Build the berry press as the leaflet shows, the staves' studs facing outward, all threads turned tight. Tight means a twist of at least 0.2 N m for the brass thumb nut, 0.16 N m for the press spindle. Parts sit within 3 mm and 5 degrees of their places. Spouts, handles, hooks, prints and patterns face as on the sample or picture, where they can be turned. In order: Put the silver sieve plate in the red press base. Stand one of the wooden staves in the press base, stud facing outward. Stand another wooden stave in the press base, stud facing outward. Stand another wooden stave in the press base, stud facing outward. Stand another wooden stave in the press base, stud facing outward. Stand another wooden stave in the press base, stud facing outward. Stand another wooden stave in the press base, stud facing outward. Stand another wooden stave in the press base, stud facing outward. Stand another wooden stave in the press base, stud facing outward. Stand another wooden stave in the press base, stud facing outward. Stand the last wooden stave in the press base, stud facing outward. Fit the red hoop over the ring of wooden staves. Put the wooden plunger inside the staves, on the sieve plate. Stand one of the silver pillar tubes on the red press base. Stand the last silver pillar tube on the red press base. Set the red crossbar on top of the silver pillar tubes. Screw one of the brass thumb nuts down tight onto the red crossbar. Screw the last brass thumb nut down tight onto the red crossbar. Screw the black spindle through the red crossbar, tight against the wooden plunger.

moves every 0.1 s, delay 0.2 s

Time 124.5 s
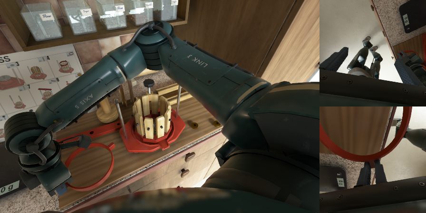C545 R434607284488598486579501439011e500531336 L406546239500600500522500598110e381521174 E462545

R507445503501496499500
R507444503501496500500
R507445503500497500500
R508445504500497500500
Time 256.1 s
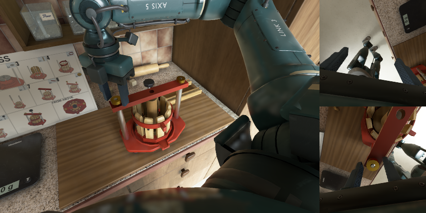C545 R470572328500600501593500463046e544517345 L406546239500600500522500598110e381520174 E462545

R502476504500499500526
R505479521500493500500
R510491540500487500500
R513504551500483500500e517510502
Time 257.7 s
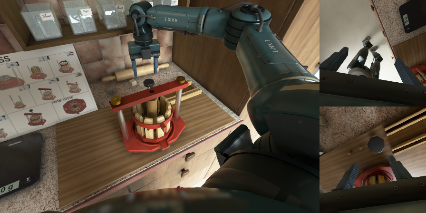C545 R486590389500600500595500532072e549533348 L406546239500600500522500598110e381520174 E462545

hold
hold
hold
R500500500
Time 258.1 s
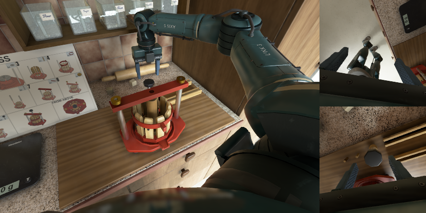C545 R486594392500600501593499536072e548535348 L406546239500600500522500598110e381520174 E462545

R500502499
R501508498
R501515497
R501519498e501503500
R501519499
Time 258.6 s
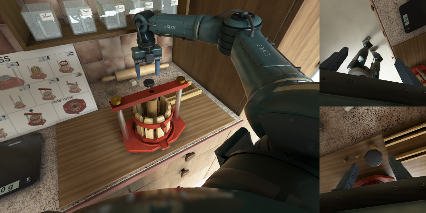C545 R487596392500600501593499536072e548536348 L406546239500600500522500598110e381520174 E462545

R500517500500500501500
R500515500
R500509500
hold
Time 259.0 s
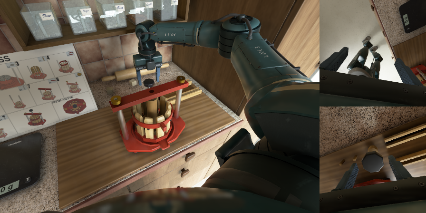C545 R487604392500600500593500536072e549538348 L406546239500600500522500598110e381520174 E462545

hold
R499500500500500500460
R500500500500500500460
R500500500500500500460
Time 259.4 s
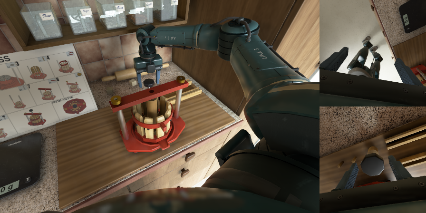C545 R487605391500600501593500536072e548538348 L406546239500600500522500598110e381520174 E462545

R500500500500500500460
R500500500500500500460
R500500500500500500490
R500500500500500500490
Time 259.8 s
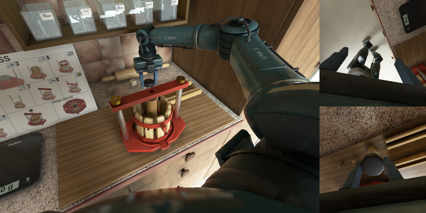C545 R487605391500600501593500536050e548538348 L406546239500600500522500598110e381520174 E462545

R500500500500500500490
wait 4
R500487500
R500474500
R500460499
R500453496
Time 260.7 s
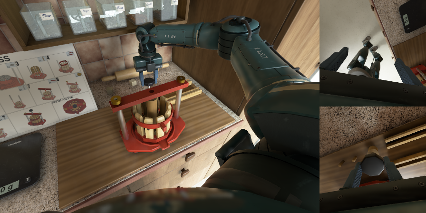C545 R487600391500600501593500536050e549536348 L406546239500600500522500598110e381520174 E462545

R501451488500497500500
R502453478500494500500
R504458469500491500500
R505461463500490500500
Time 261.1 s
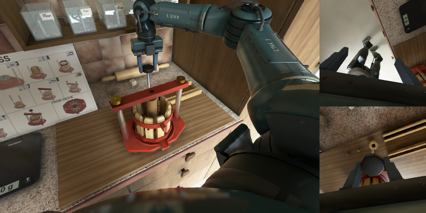C545 R487581387500600501592500540050e552529347 L406546239500600500522500598110e381520174 E462545

R505464461500489499500
R505464460500489499500e513485494
R504464460499489500500e512483493
R505464460499489500500e510486494
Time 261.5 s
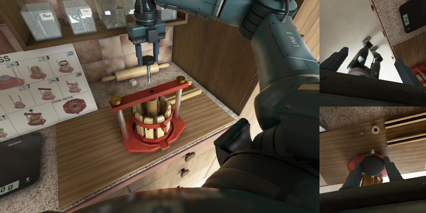C545 R489565371500600502585499553050e560523344 L406546239500600500522500598110e381520174 E462545

R505464460500488500500e507489495
R505465460500488499500e505488495
R505472457499488499500e504488495
R504481457499488500500e504490495
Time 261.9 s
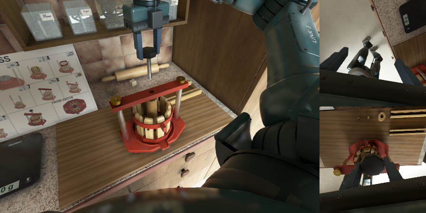C545 R492550355500600502575499567050e563518342 L406546239500600500522500598110e381520174 E462545

R504494466500491500500
R503505478500494500500
R501507489
R499503497499499500500
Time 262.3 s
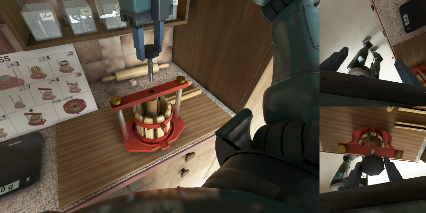C545 R493546341500600502565498576050e565516341 L406546239500600500522500598110e381520174 E462545

hold
hold
R500505500
R501511499500499500500
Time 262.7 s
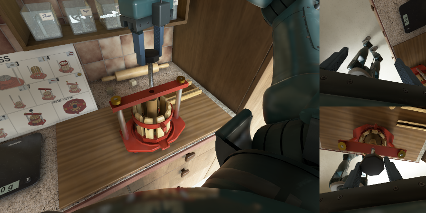C545 R493547340500600501564499576050e565516341 L406546239500600500522500598110e381520174 E462545

R501512500
R501510500
R500509500
R500508500
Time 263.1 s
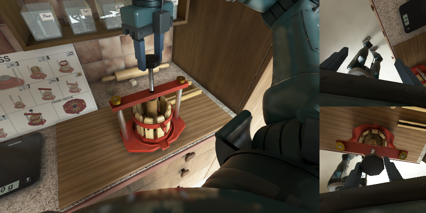C545 R494552340500600501564499577050e566518341 L406546239500600500522500598110e381520174 E462545

R500508500
R500507500
R500505500
hold
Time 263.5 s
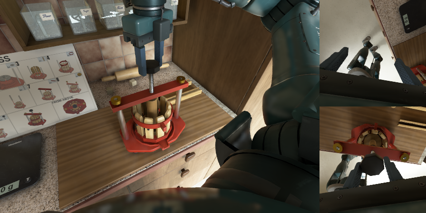C545 R493555340500600502564499577050e567519341 L406546239500600500522500598110e381520174 E462545

hold
R500504500499514500507
R500504500499530500500
R500504500499543500500e502495498
R500504500499551501500e503494497
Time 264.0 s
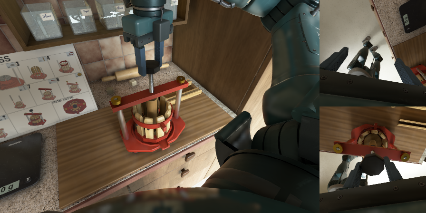C545 R493555340500600502573499568051e567519341 L406546239500600500522500598110e381520174 E462545

R500504500499555501500e503495497
R501504500498555501500e503498498
R501503500498555502500e503496497
R501503500499556502500
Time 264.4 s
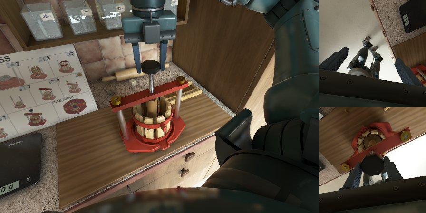C545 R493555340501600502600499503051e567516340 L406546239500600500522500598110e381520174 E462545

R501503500500556501500
R501502500500556501500
R501502500500555501500e503495497
R501502499500555501500
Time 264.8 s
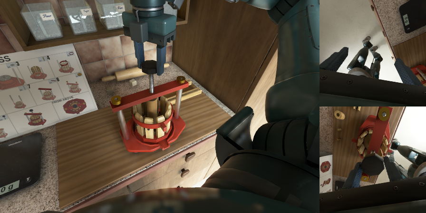C545 R493555340501600501572500430051e568515339 L406546239500600500522500598110e381520174 E462545

R501502499500555501500
R502502499499556501500e503494496
R502502499499556500500
R501502498499556500500
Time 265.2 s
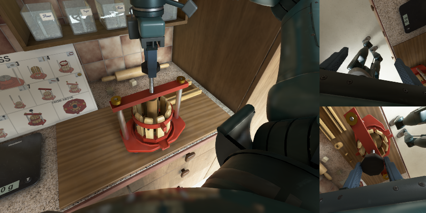C545 R493555340500600501501501400051e569512338 L406546239500600500522500598110e381520174 E462545

R501502498498555500500
R501502498498555501500e501493496
R501502498498556501500
R500502497498556501500
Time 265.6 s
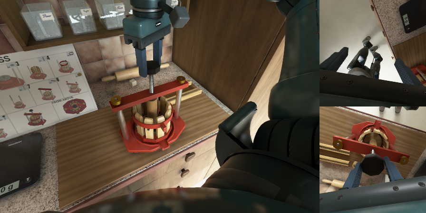C545 R493555340501600503429502429051e569509337 L406546239500600500522500598110e381520174 E462545

R500502497497555502500e502494496
R500502497497555502500
R500502497498555502500
R499501497499556502500e503493495
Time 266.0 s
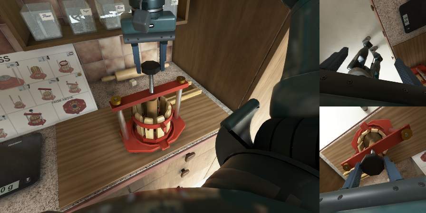C545 R494555340502600502400502501051e568506335 L406546239500600500522500598110e381520174 E462545

R499501497499556502500
R499501498499554502500
R499501498500548502500
R499501498500538502500e501492494
